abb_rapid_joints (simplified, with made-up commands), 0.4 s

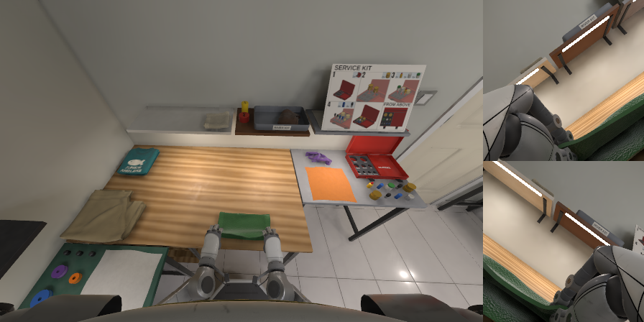R joints -16 21 -47 80 -111 -48 132, 389 -117 42, 71 1 -71, 71 1 71, 0, tips 17 42 134, 25 53 135, 8 55 137, -11 51 132. L joints -11 24 -51 79 -109 -47 133, 402 105 42, 70 -7 -71, -70 7 -71, 0, tips 17 -42 135, 25 -52 135, 6 -53 136, -11 -51 131. Torso joints 931. Base. Head 0 48. Camera 130 0 848, 67 0 -74, 0 -100 0
T_ROB_R: MoveAbsJ [-15.9,20.8,-47.0,79.9,-111.4,-48.1,132.3], v10, fine, tool0;
T_ROB_R: g_MoveTo 0.0;
T_ROB_R: Set_thumb [17.2,42.3,134.4];
T_ROB_R: Set_index [25.2,53.5,135.5];
T_ROB_R: Set_middle [8.1,55.0,137.0];
T_ROB_R: Set_ring [-11.0,51.2,131.8];
T_ROB_L: MoveAbsJ [-11.4,23.5,-51.3,79.3,-109.0,-47.1,132.7], v10, fine, tool0;
T_ROB_L: g_MoveTo 0.0;
T_ROB_L: Set_thumb [17.1,-41.8,134.5];
T_ROB_L: Set_index [25.2,-52.3,135.1];
T_ROB_L: Set_middle [5.5,-52.7,136.3];
T_ROB_L: Set_ring [-11.3,-51.0,130.9];
Set_torso [930.7];
Set_base [0.0,0.0,0.0];
Set_head [-0.1,48.1];

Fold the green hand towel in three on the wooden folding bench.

T_ROB_R: MoveAbsJ [-15.8,20.8,-46.7,80.5,-110.9,-47.7,131.5], v20, fine, tool0;
T_ROB_R: g_MoveTo 43.2;
T_ROB_R: Set_thumb [12.9,17.8,134.0];
T_ROB_R: Set_index [25.2,80.2,135.3];
T_ROB_R: Set_middle [6.8,80.7,135.3];
T_ROB_R: Set_ring [-11.1,81.5,131.6];
T_ROB_L: MoveAbsJ [-11.3,23.5,-51.0,79.9,-108.5,-46.6,132.0], v20, fine, tool0;
T_ROB_L: g_MoveTo 43.3;
T_ROB_L: Set_thumb [12.9,-18.1,133.9];
T_ROB_L: Set_index [25.5,-81.0,135.2];
T_ROB_L: Set_middle [6.5,-81.0,134.9];
T_ROB_L: Set_ring [-11.3,-80.4,131.9];
